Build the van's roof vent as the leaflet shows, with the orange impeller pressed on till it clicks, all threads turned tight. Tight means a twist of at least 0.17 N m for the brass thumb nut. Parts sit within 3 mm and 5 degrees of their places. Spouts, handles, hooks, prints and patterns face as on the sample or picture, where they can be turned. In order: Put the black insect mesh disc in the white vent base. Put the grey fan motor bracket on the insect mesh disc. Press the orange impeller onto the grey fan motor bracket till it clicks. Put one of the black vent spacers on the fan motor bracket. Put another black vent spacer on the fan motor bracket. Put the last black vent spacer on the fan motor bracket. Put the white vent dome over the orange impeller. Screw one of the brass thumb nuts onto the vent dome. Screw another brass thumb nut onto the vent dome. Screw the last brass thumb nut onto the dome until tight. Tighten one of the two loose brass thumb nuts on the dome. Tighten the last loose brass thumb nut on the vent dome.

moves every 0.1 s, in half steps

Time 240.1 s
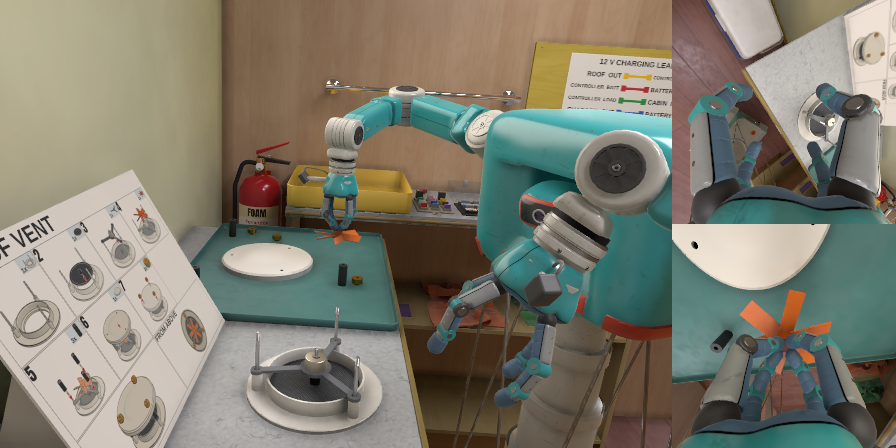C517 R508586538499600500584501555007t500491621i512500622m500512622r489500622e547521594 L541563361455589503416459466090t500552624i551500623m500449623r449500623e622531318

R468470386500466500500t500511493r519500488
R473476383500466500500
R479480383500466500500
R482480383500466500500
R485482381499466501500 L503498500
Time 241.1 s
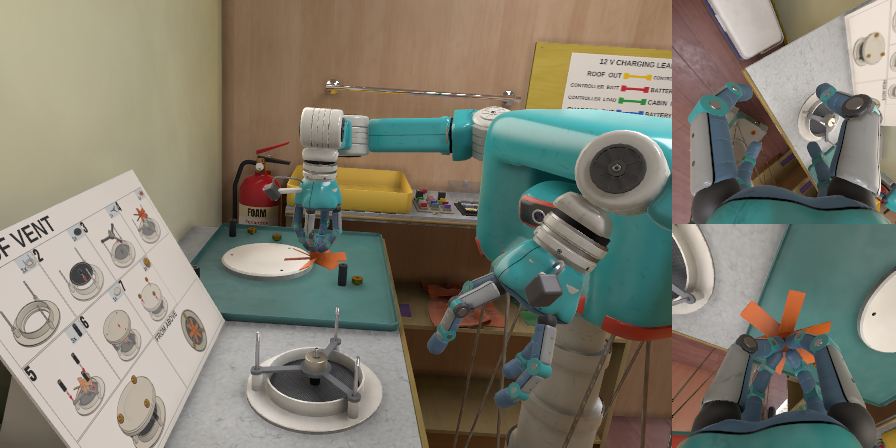C517 R496576471500600501532499595007t500491621i512500622m500512622r489500622e511534540 L541563361455589503416459466090t500552624i551500623m500449623r449500623e622530318

R500494380499466501500
R503496380499466501500
R505498378500466500500
R508500379500468500500
R510502379499472501500
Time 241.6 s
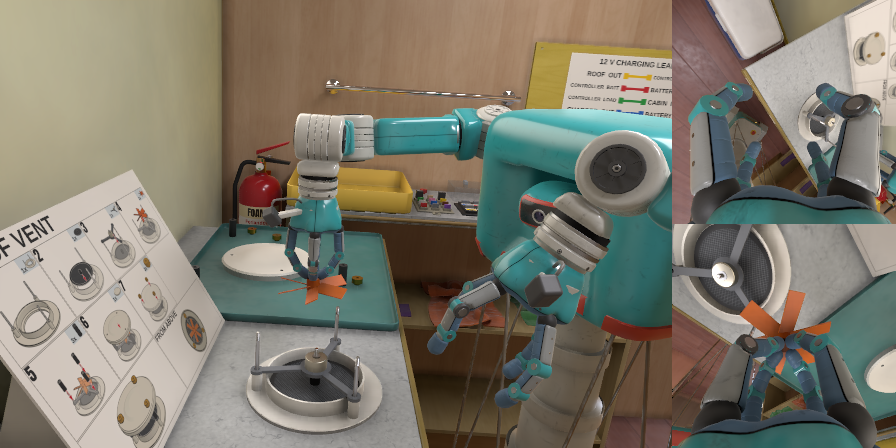C517 R496576438500600501501499600007t500491621i512500622m500512622r489500622e512531508 L541563361455589503416459466090t500552624i551500623m500449623r449500623e622531318

R513506384499478501500
R514506400500486500500
R512506421
R506504456
R502500487499500501500
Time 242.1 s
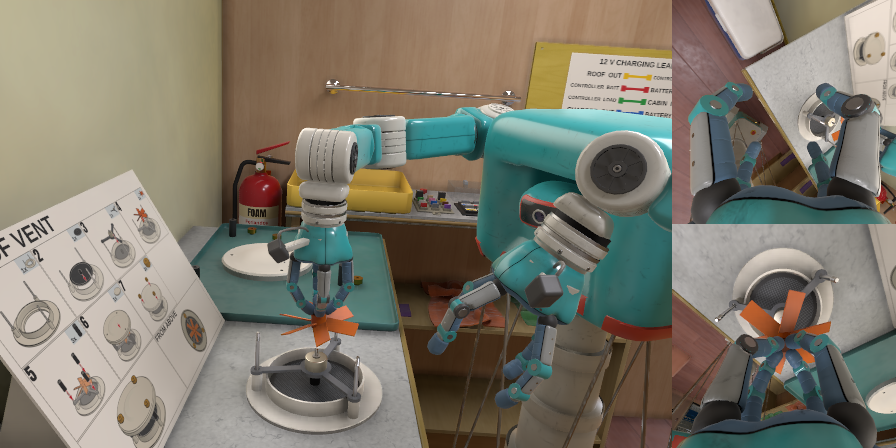C517 R499578415499600501490499599007t500491621i512500622m500512622r489500622e524528482 L541563361455589503416459466090t500552624i551500623m500449623r449500623e622531318

hold
hold
R503504500499500501500
R503514500500500503500
R501524501500500506500
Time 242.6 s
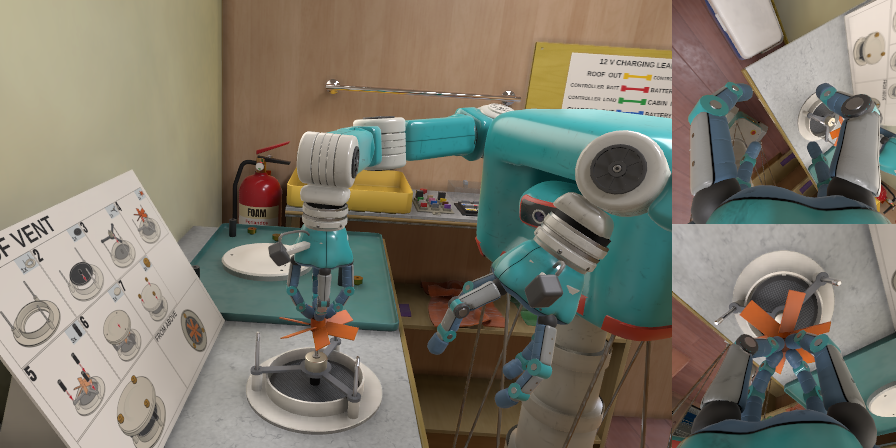C517 R499580415498600500489499599007t500491621i512500622m500512622r489500622e523529483 L541563361455589504416459466090t500552624i551500623m500449623r449500623e622531318

R504532499500500506500
R503530500
R503524500500500503500
R503518500
R503516500
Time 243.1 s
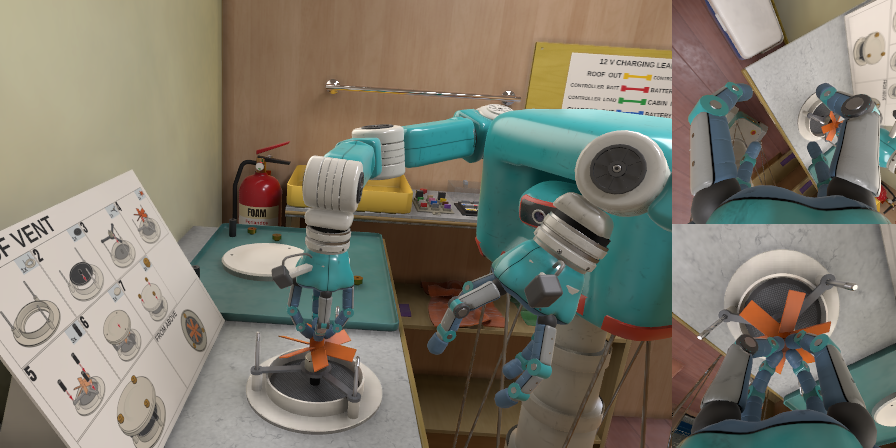C517 R499587414495600500489499599007t500491621i512500622m500512622r489500622e523533483 L541563361455589503416459466090t500552624i551500623m500449623r449500623e622531318

R501514501
R501510501
R501506501
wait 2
R501508501
R501510501
R501514501
R501520501
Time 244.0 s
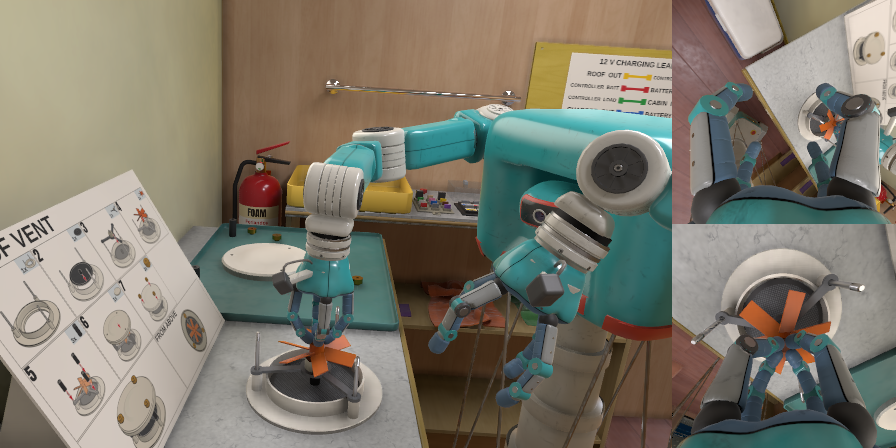C517 R499589414494600500489499599007t500491621i512500622m500512622r489500622e524534483 L541563361455589503416459466090t500552624i551500623m500449623r449500623e622531318

R503524500
R503530500
R501534501
R501536501
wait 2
R501534501
R501530501
R501524501
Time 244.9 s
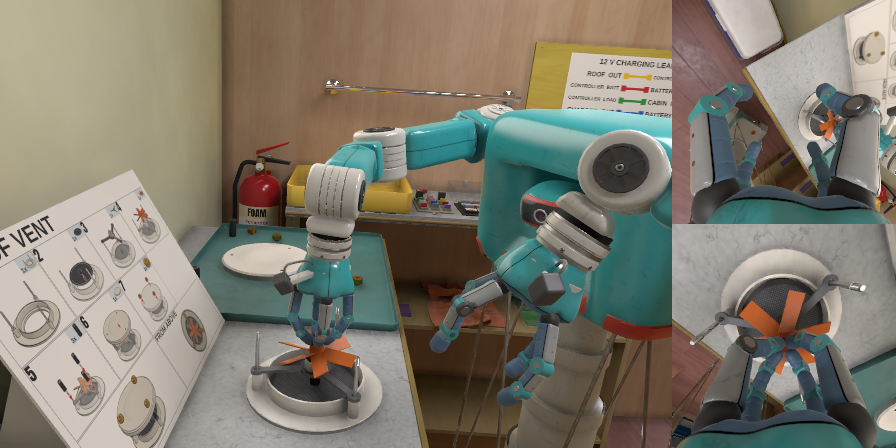C517 R499589414494600500489500599007t500491621i512500622m500512621r489500621e524535483 L541563361455589503416458466090t500552624i551500623m500449623r449500623e622531318

R501516501
R501508501
R501500501
R501494501
R501488501
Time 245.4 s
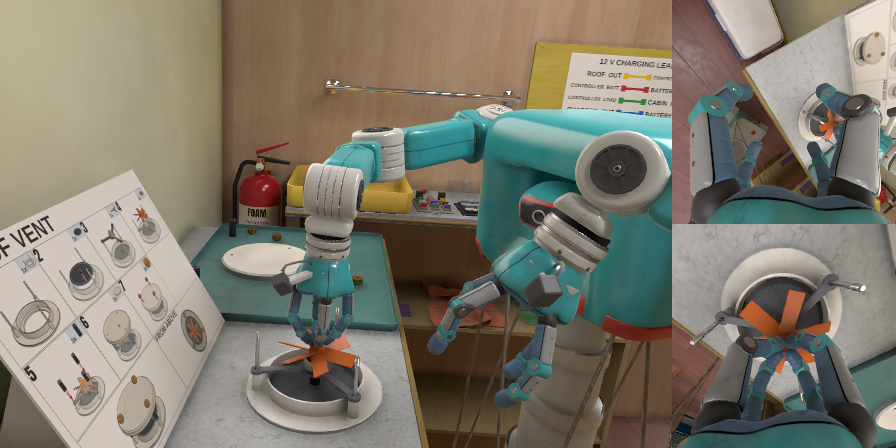C517 R499589415495600501489499599007t500491621i512500622m500512622r489500622e523534483 L541563361455589504416459466090t500552624i551500623m500449623r449500623e622531318

hold
hold
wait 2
R503500500
R503502500
R501504501
